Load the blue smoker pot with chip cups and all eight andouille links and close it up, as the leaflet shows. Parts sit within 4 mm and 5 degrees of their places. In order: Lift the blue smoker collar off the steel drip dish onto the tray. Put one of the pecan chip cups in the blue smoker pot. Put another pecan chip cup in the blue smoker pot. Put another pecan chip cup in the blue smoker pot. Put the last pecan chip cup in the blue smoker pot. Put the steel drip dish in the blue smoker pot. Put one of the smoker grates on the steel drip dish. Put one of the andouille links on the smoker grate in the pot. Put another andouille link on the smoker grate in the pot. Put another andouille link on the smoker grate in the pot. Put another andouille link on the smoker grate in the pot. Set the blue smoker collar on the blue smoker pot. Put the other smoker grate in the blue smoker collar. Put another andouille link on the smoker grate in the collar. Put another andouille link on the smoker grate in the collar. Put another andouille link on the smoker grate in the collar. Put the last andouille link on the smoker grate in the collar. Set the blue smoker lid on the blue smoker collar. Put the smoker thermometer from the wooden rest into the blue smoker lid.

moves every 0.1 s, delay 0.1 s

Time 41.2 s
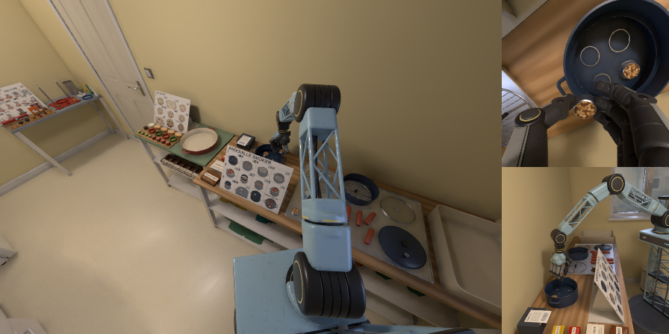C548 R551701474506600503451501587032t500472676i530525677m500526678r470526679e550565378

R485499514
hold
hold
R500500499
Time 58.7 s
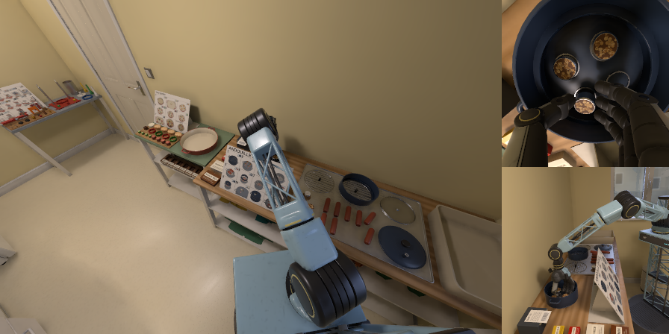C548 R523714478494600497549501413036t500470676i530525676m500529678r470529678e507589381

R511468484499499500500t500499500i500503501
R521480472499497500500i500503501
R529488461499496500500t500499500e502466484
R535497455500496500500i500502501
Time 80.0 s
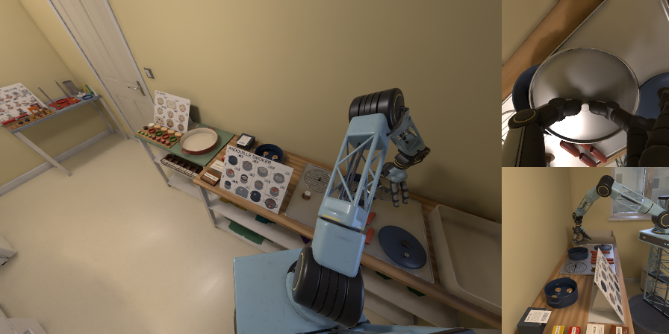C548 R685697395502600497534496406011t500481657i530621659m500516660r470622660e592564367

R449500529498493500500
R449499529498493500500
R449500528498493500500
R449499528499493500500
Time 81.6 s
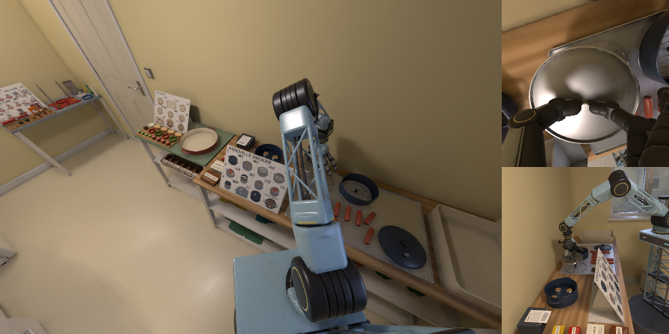C548 R602698441509599490566487426011t500481657i530621659m500516660r470622660e534564376

R449499528499493499500
R449500529499493499500
R449501529499494499500
R449500528499493499500
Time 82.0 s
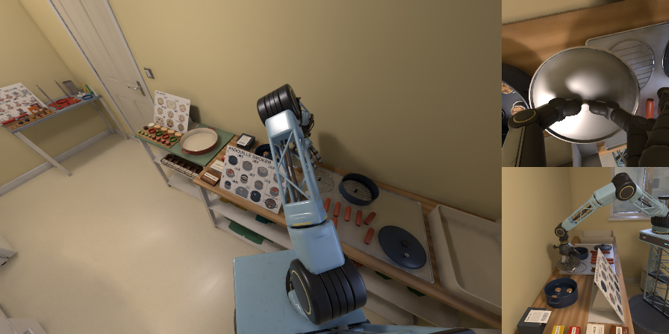C548 R581698453512599489573484433011t500481657i530621659m500516660r470622660e522568376

R449500529499493499500
R448500529500493500500
R449501528500493499500
R450501528500493499500
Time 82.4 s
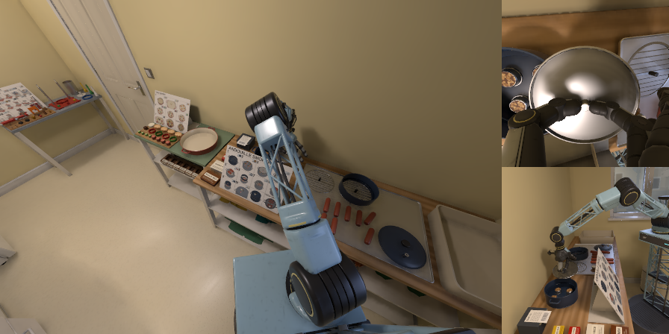C548 R560698465514598489579482441011t500481657i530621659m500516660r470622660e513575378

R450503527499494499500
R454506526499494499500
R465510520500495500500
R477513513500497500500
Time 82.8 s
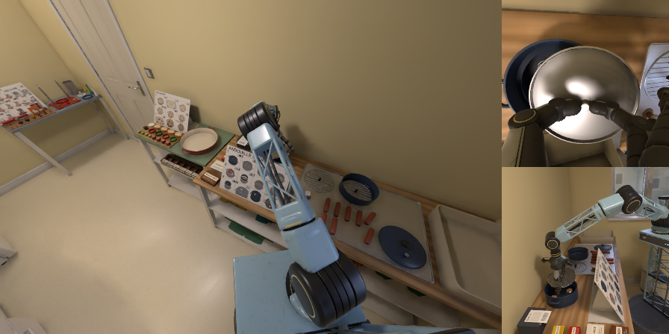C548 R540699476518598489583479449011t500481657i530621659m500516660r470622660e507585380

R489509506
hold
R500499500501499501500
hold
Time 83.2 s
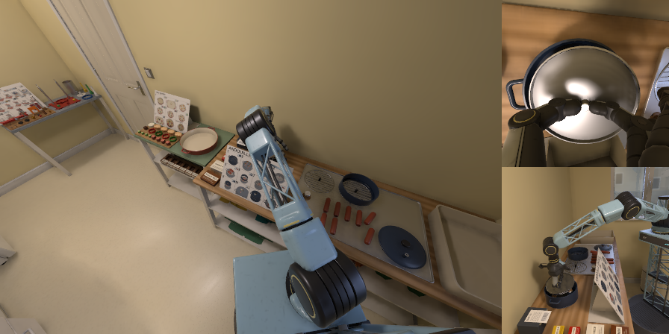C548 R534703479518598489584479451011t500481657i530621659m500516660r470622660e505591381

R500500500
hold
hold
R501512498499500499500
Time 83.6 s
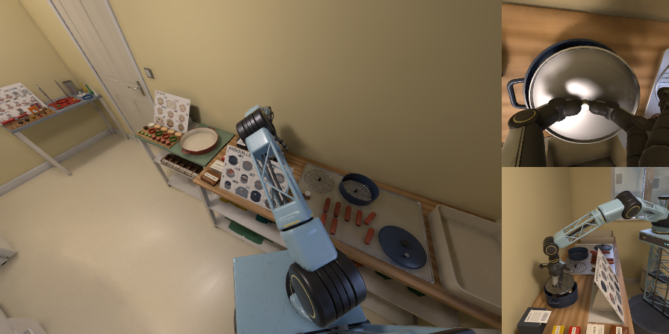C548 R533703479518598490585480451011t500481657i530621659m500516660r470622660e505590381

R501524497499500498500
R501531498
R500525500
R500517499
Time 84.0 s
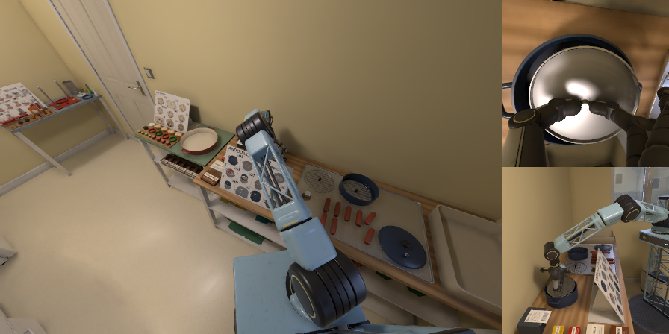C548 R534711478519597489585478452011t500481657i530621659m500516660r470622660e505595382

R499511500
R499507501
R499506501
R499506501
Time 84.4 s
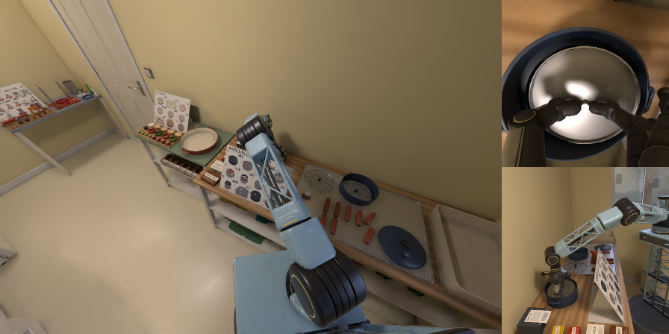C548 R533717479519597489585478452011t500481657i530621659m500516660r470622660e505599383

R499506500500500499500
R499506500499500498500
R499506500499500498500
hold
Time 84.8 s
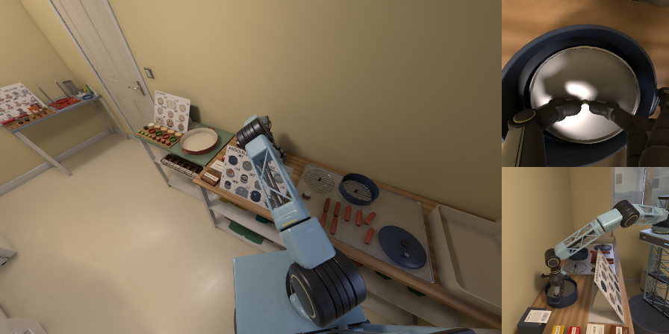C548 R533719479521597488584476452011t500481657i530621659m500516660r470622660e505602384

Rr500502498
Ri500499501m500495498
Ri500500501r500502498
Ri500499501m500495497
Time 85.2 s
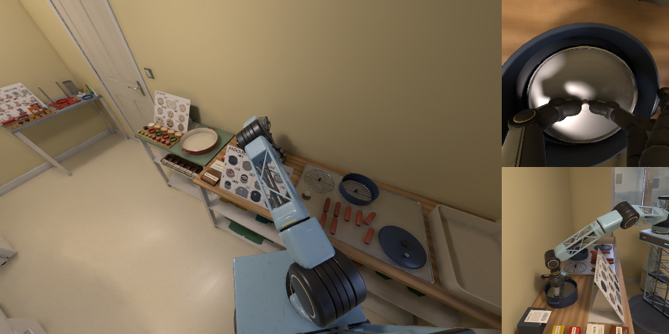C548 R533720479522597488584475452012t500482657i530622658m500516660r470623658e504603384

Rt500502499m500497498r500501499
Rt500499500i500501498m500499500r500501500
R500499500500500500500i500500499m500500499
R500497500t500499500m500501500
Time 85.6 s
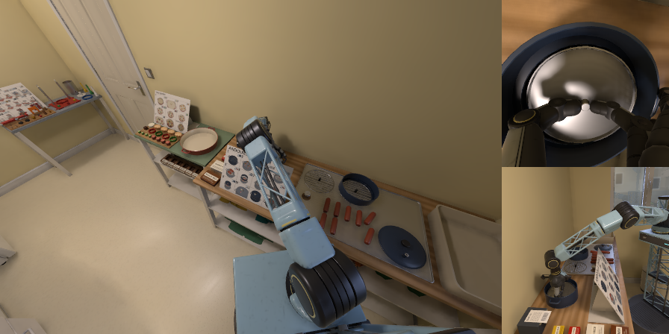C548 R533720479522597488584475452013t500481657i530622658m500517661r470624658e504603384

R501491500t500498500i500500501m500502500
R501483500t500495501i500501500m500506500
R500473500502500503500t500494501m500506500e498478495
R500465499504500507500i500501499r500501499
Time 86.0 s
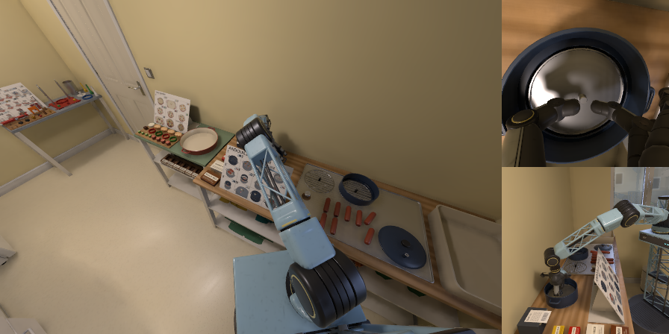C548 R533716479522597488584475452019t500478657i530623658m500520661r470624658e504601384

R501460499506500510500i500502499
R503461499506501511500
R502472500504500509500
R501486500
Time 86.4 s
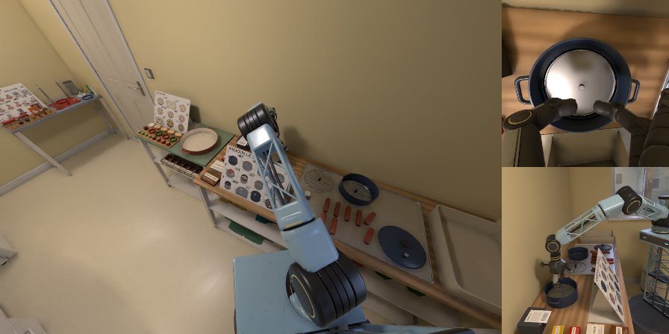C548 R533701479508600496586491450025t500475658i530626656m500523661r470625657e507585380

R500497500500500501500
Rm500500499
hold
Rt500499501m500501500
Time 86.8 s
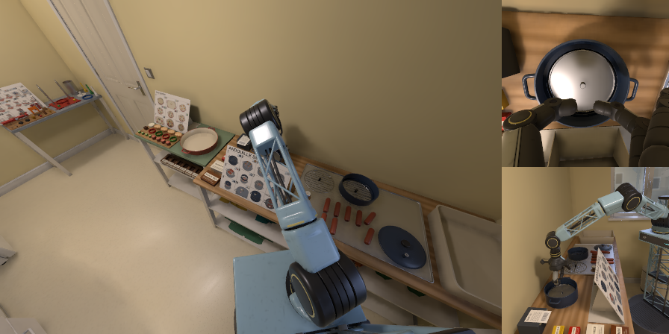C548 R533699479506600496586493450025t500475658i530625657m500523660r470625657e509581379

Rt500487508i500499501m500512507r500499501
Rt500457515i500497502m500543515r500497502
Rt500427507i500499500m500575508
Rt500420491i500496502m500572497r500495502
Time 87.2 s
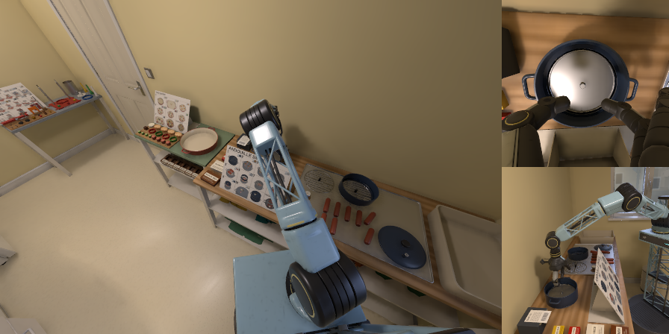C548 R533699479506600496586493450075t500452670i530622659m500549673r470622659e509581379

Rt500442483i500498500m500553485
Ri500497501m500526487
Rt500487491m500512492
hold
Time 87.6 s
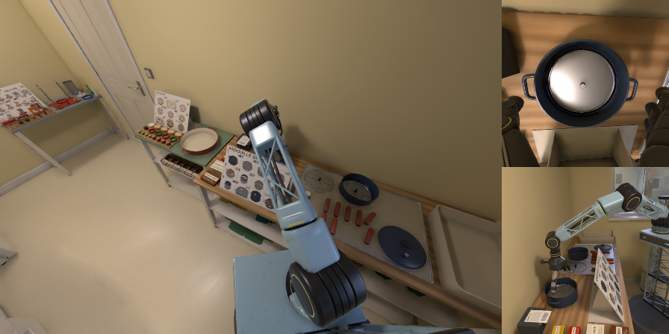C548 R533699479506600496586493450153t500384658i530619660m500615662r470618660e509581379

R502500499t500500501i500498501m500498501r500498501
R513501492t500505505i500494503m500494503r500494503
R527501484501500501500t500509509i500491506m500491506r500491506
R540501477t500511509i500489507m500489507r500489507
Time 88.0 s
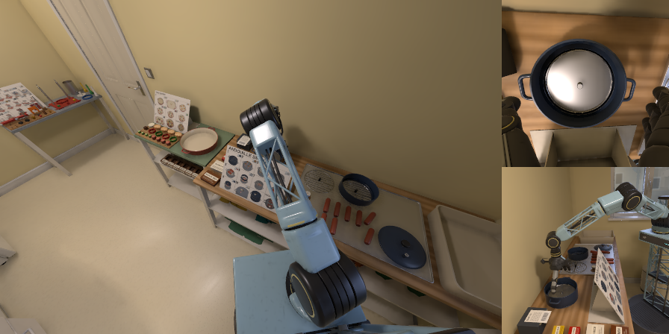C548 R537699477506600497586493450153t500383659i530615662m500613663r470614662e509580378

R547501472t500512509i500488508m500489508r500489508
R551502470500500501500t500513509i500490507m500488508r500490507
R552502470t500512508i500490507m500490507r500490507
R552503470500500501500t500511507i500490507m500489507r500489507
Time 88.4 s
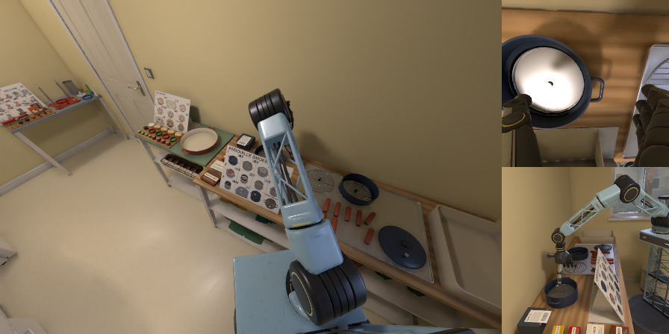C548 R555700466504600498587495450153t500396669i530602671m500600672r470602671e516571376

R551504470500500501500t500511506i500489506m500490505r500488506
R551504470500500501500t500510504i500488504m500489503r500488504
R552505470t500509502i500488502m500489501r500489502
R551506471501501501500t500506501i500490501m500490500r500490501
